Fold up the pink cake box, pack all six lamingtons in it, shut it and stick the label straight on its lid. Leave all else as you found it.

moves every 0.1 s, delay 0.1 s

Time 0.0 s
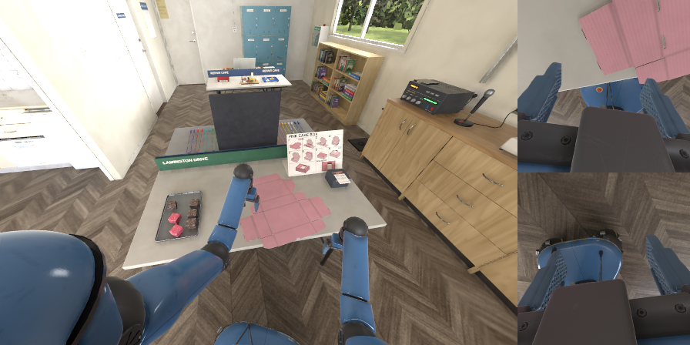C543 R587701331500600500597500476094e564654255 L485678378500600500597500476094e465643304 E514543

hold
R500497500 L500497500
R500490500e500491500 L500490500e500491500
R500482500e500482500 L500482500e500482500
R500476500e500478500 L500476499e500478500
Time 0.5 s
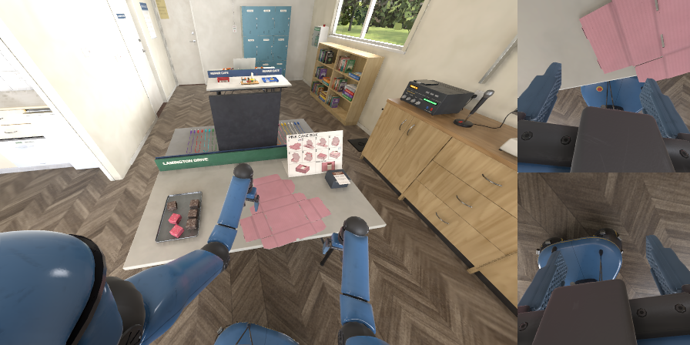C543 R587700331500600500597500476094e564655255 L485677378500600500597500476094e465644304 E514543

R500475499e500479500 L500475499e500479501
R500477499e500480500 L500477500e500479501
R500481500e500480500 L500481500e500480500
R500488500e500481499 L500488500e499482498
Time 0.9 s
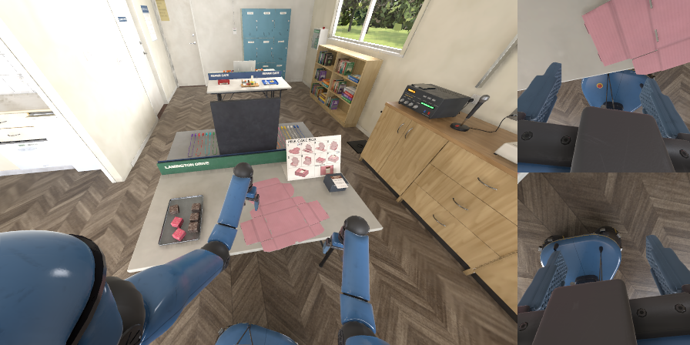C543 R587699331500600500597500476094e564655256 L485676378500600500597500476094e465644305 E514543

hold
hold
hold
hold
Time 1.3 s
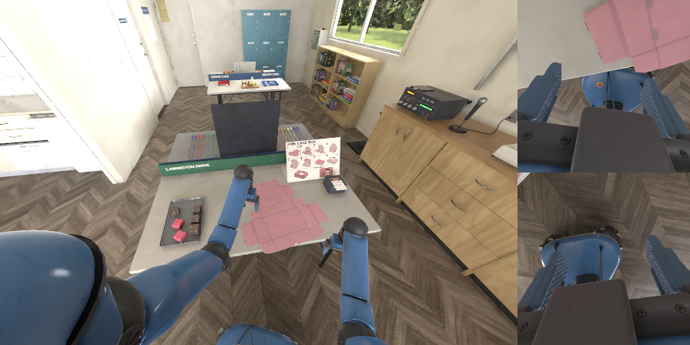C543 R587701331500600500597500476094e564654255 L485678378500600500597500476094e465643304 E514543

hold
B501499501
B503496504
B507492508
B511487513
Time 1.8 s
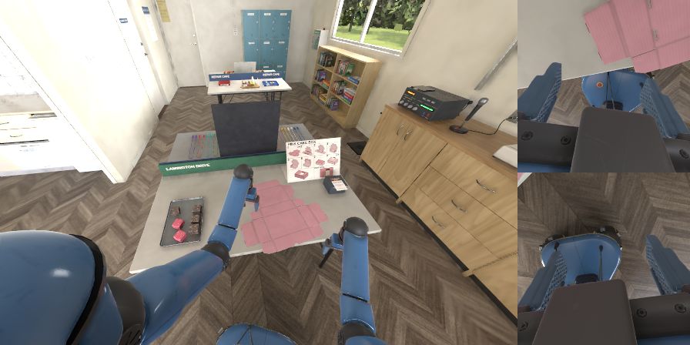C543 R588701331500600500597500476094e564654255 L486678378500600500597500476094e465643305 E514543

B515482518
B519478522
B522474526
B525471530
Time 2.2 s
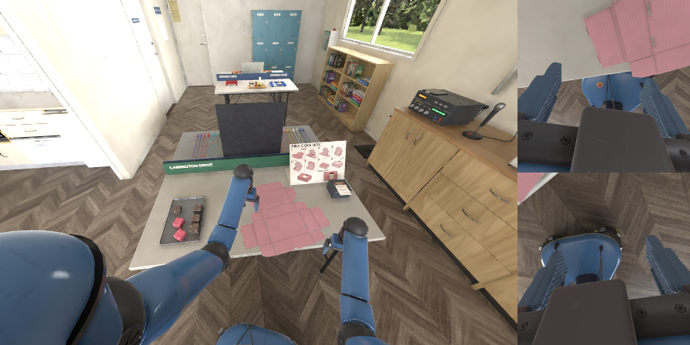C543 R588701331500600500597500476094e564654255 L486678378500600500597500476094e465643305 E514543

B528468534
B531466536
R500500501 B533463539
B534462540
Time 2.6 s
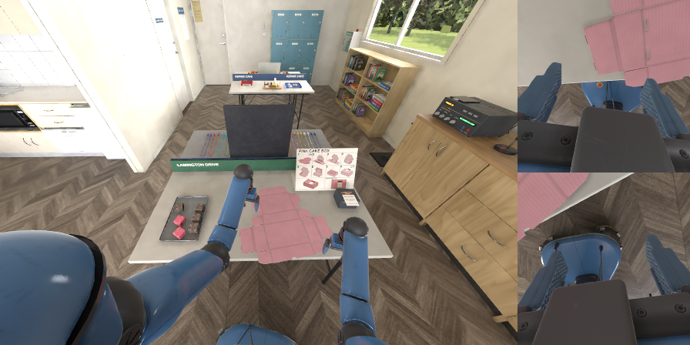C543 R588701331500600500597500476094e566654258 L486678378500600500597500476094e466643306 E514543

B536460542
B536460542
B536460543
B536460542
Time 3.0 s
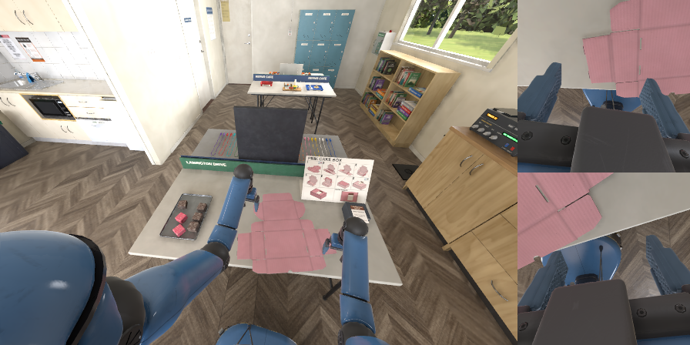C543 R587701331500600500597500476094e564654255 L485678378500600500597500476094e465643304 E514543

B535460541
B533462539
B532464538
B530467535
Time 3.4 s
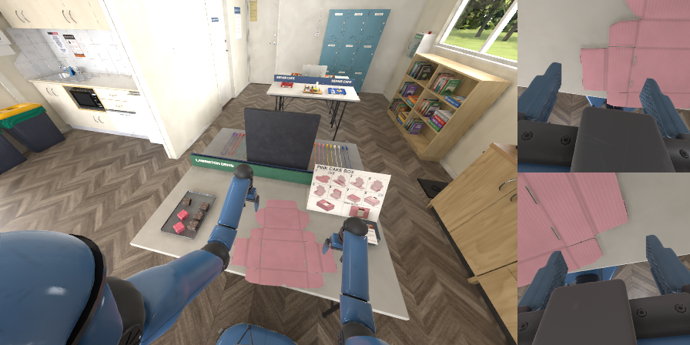C543 R587701331500600500597500476094e566654257 L485678378500600500597500476094e466643305 E514543

B527470532
B523473528
B520476525
B517480520
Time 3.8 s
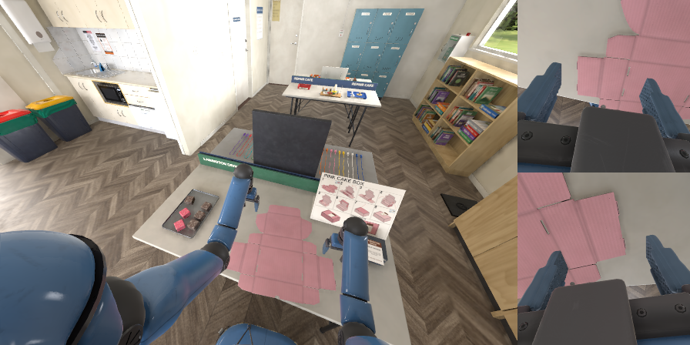C543 R587701330500600500597500476094e563654255 L485678378500600500597500476094e464643304 E514543

B513485516
B509490511
B505494506
hold
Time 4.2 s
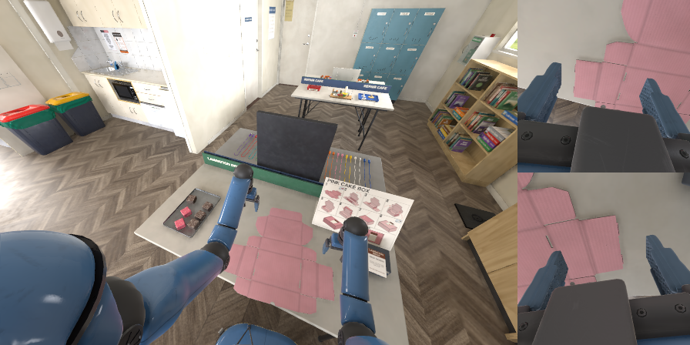C543 R587701331500600500597500476094e563654255 L485678378500600500597500476094e464643304 E514543

hold
hold
hold
hold
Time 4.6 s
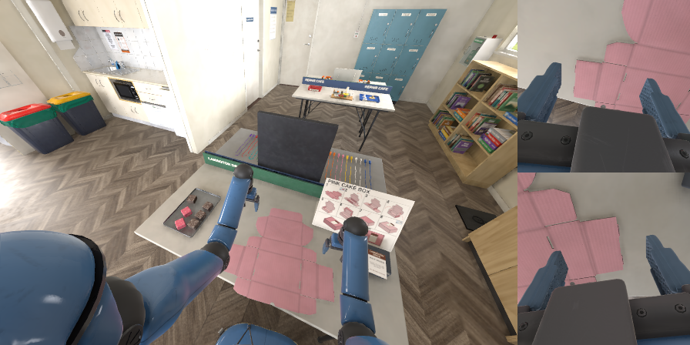C543 R587701331500600500597500476094e564654255 L485678378500600500597500476094e465643304 E514543

hold
E496506
E482526
E463553
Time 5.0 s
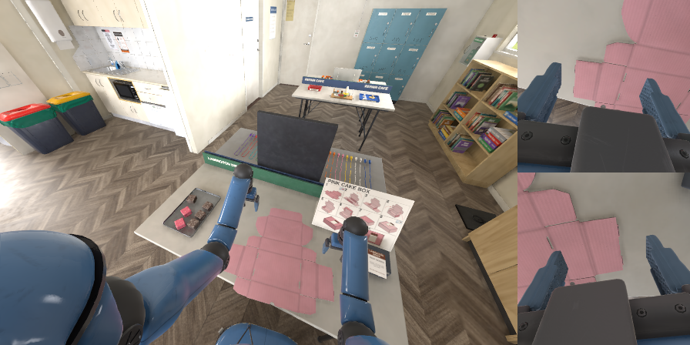C543 R587701331500600500597500476094e564654255 L485678378500600500597500476094e464643304 E514543

E449573
E450571
E466549
hold
